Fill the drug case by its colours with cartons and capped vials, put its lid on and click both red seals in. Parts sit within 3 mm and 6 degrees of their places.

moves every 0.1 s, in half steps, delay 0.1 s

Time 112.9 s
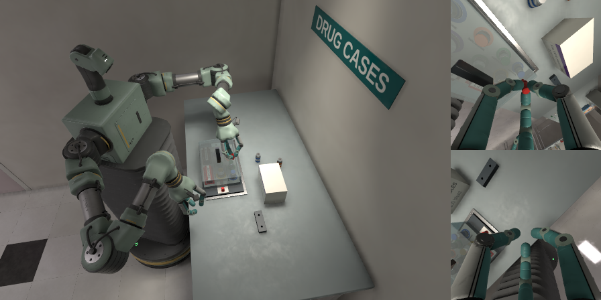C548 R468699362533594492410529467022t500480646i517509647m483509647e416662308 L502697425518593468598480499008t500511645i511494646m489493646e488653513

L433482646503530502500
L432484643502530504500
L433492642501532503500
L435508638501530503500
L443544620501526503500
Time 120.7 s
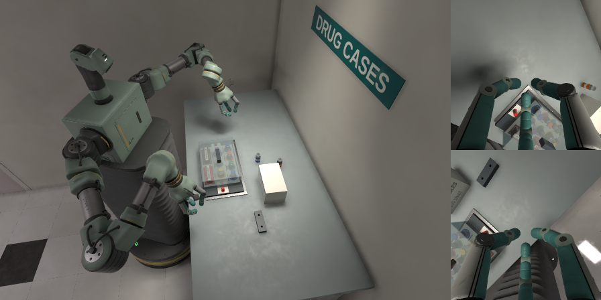C548 R468698362533594491410529467022t500480646i517509647m483509647e416662308 L503698497534594502594466493021t500519647i516491646m484491646e459651562

hold
hold
hold
hold
hold
hold
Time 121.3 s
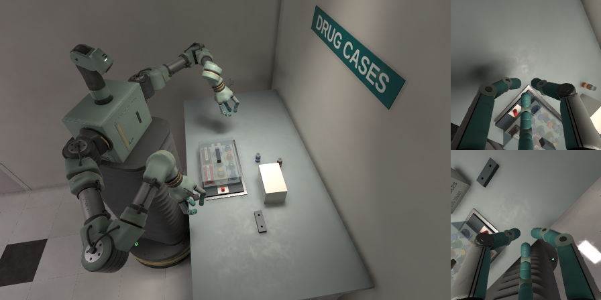C548 R468698362533594491410529467022t500480646i517509647m483509647e416662308 L502699498534594502594466493021t500519647i516491646m484491646e458651562

hold
hold
hold
hold
hold
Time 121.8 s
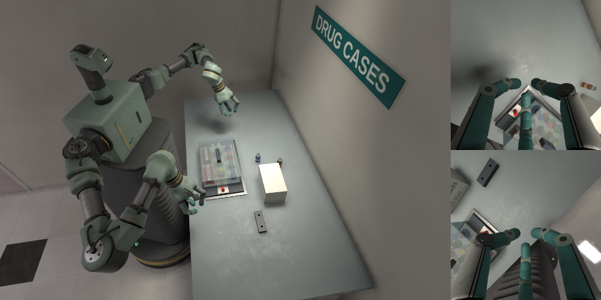C548 R468698362533594491410529467022t500480646i517509647m483509647e416662308 L502699498534594502594466493021t500519647i516491646m484491646e458651562

done
